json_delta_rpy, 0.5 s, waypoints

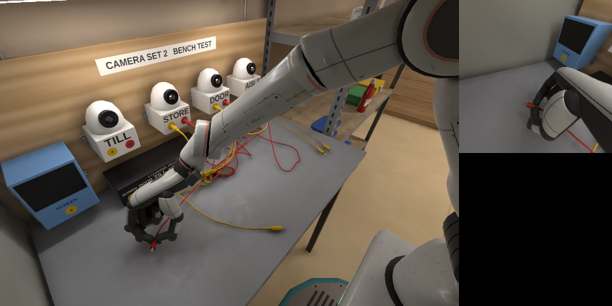R 570 332 832, -30 32 -90, 73 68 0, 0, tips 25 52 155, 26 77 157, 10 64 88, -14 62 79, -32 60 71. Base. Camera 240 401 1344, 55 -55 -63, -71 -71 0

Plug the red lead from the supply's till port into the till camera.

{"arm": {"position": {"x": 3.5, "y": -5.9, "z": 35.8}, "rotation": {"roll": -1.0, "pitch": 6.2, "yaw": -5.1}, "thumb": {"thumb_x": 2.0, "thumb_y": 15.1, "thumb_z": -7.6}, "index": {"index_x": 3.0, "index_y": -14.5, "index_z": -8.2}, "middle": {"middle_x": -0.5, "middle_y": 0.0, "middle_z": -0.3}, "ring": {"ring_x": -0.4, "ring_y": 0.4, "ring_z": -1.1}, "little": {"little_x": 0.8, "little_y": -0.4, "little_z": 0.0}}}
